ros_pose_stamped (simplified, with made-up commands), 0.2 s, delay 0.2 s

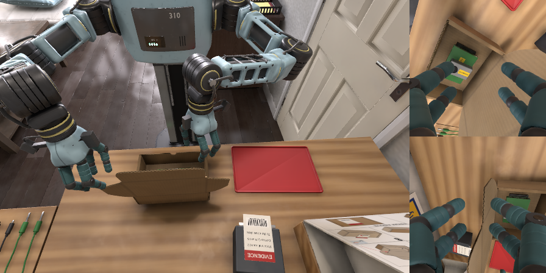R 605 -146 1046, 20 14 -97, -98 0 -20, 30, tips 19 -23 131, 19 23 132, -19 23 131, -19 -23 131. L 502 92 994, 17 -5 -98, 84 52 12, 56, tips 18 36 130, 19 -36 131, -19 -36 131, -19 36 131. Base. Camera 836 86 1478, -61 4 -79, 6 100 0
right_pose: {position: {x: 0.6051, y: -0.1460, z: 1.0460}, orientation: {x: -0.706, y: 0.698, z: -0.023, w: 0.122}}
right_gripper: {position: 0.0300}
right_thumb: {thumb_x: 0.0187, thumb_y: -0.0228, thumb_z: 0.1309}
right_index: {index_x: 0.0186, index_y: 0.0234, index_z: 0.1315}
right_middle: {middle_x: -0.0186, middle_y: 0.0230, middle_z: 0.1311}
right_ring: {ring_x: -0.0186, ring_y: -0.0233, ring_z: 0.1313}
left_pose: {position: {x: 0.5025, y: 0.0923, z: 0.9943}, orientation: {x: 0.488, y: 0.868, z: 0.017, w: 0.087}}
left_gripper: {position: 0.0558}
left_thumb: {thumb_x: 0.0184, thumb_y: 0.0359, thumb_z: 0.1305}
left_index: {index_x: 0.0186, index_y: -0.0361, index_z: 0.1308}
left_middle: {middle_x: -0.0186, middle_y: -0.0362, middle_z: 0.1309}
left_ring: {ring_x: -0.0186, ring_y: 0.0360, ring_z: 0.1308}
base: {forward: 0.0000, left: 0.0000, turn_left: 0.000}

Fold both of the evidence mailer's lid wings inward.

right_pose: {position: {x: 0.6051, y: -0.1455, z: 1.0461}, orientation: {x: -0.706, y: 0.698, z: -0.023, w: 0.122}}
right_gripper: {position: 0.0299}
right_index: {index_x: 0.0186, index_y: 0.0233, index_z: 0.1316}
right_middle: {middle_x: -0.0186, middle_y: 0.0237, middle_z: 0.1310}
right_ring: {ring_x: -0.0186, ring_y: -0.0236, ring_z: 0.1312}
left_pose: {position: {x: 0.5573, y: 0.1440, z: 1.0454}, orientation: {x: 0.702, y: 0.701, z: 0.025, w: 0.121}}
left_gripper: {position: 0.0557}
left_thumb: {thumb_x: 0.0184, thumb_y: 0.0363, thumb_z: 0.1305}
left_index: {index_x: 0.0186, index_y: -0.0359, index_z: 0.1308}
left_middle: {middle_x: -0.0186, middle_y: -0.0368, middle_z: 0.1309}
left_ring: {ring_x: -0.0186, ring_y: 0.0363, ring_z: 0.1308}
base: {forward: 0.0001, left: 0.0000, turn_left: 0.000}
